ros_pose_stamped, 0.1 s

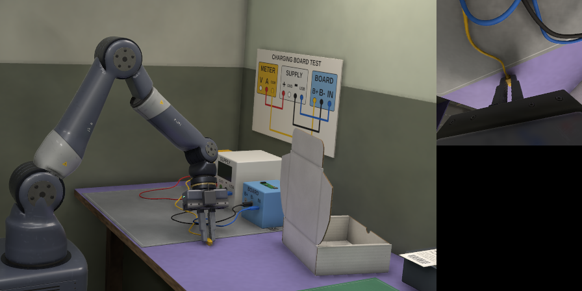R 471 -104 817, -7 -42 -91, 99 -17 0, 11. Base. Camera -301 -1530 1369, 47 86 -19, 88 -47 6
pose: {position: {x: 0.4707, y: -0.1043, z: 0.8165}, orientation: {x: 0.745, y: 0.630, z: -0.167, w: 0.140}}
gripper: {position: 0.0106}
base: {forward: 0.0000, left: 0.0000, turn_left: 0.000}

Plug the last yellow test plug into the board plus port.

pose: {position: {x: 0.4715, y: -0.1040, z: 0.8250}, orientation: {x: 0.745, y: 0.630, z: -0.166, w: 0.141}}
gripper: {position: 0.0000}
